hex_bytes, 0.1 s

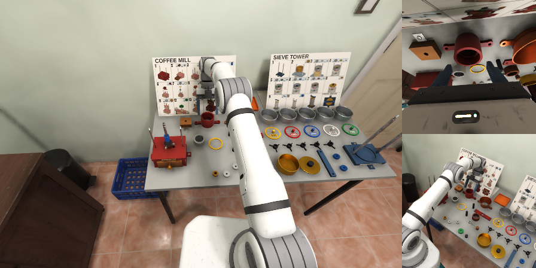R 35 649 669, 2 87 -49, 100 0 4, 80. Base. Camera 731, 0 78 63, 100 0 0

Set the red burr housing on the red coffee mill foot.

8357FF8617F98017F345E800800800
